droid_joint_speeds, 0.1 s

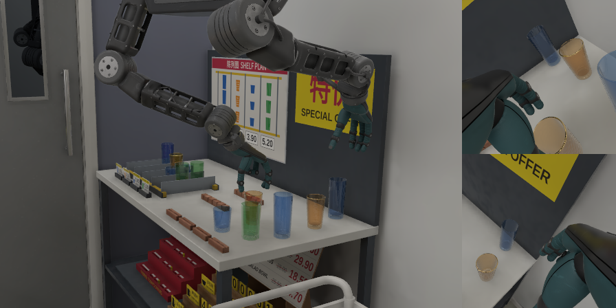R joints -58 2 17 138 32 -54 -11, 194 -283 269, -13 21 -97, 99 -2 -14, 96, tips 15 -12 123, 21 106 124, 4 106 125, -13 107 122. L joints -20 20 -62 99 -44 -51 65, 165 -15 116, 0 0 -100, -94 33 0, 68, tips 15 -5 124, 24 -88 126, 7 -88 125, -10 -40 66. Torso joints 725. Base. Camera -1003 -910 519, 75 63 -20, 65 -76 1

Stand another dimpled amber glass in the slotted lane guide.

[0.00, 0.00, 0.00, 0.00, 0.00, 0.00, 0.00, 0.00, 0.000, 0.000, 0.000, 0.000, 0.000, 0.000, 0.000, 0.000, 0.000, 0.000, 0.000, 0.000, 0.04, -0.10, 0.02, -0.34, -0.13, 0.19, 0.19, 0.29, 0.000, 0.000, 0.000, 0.000, 0.000, 0.000, 0.000, 0.000, 0.000, 0.000, 0.000, 0.000, 0.000, 0.000, 0.000, 0.00]
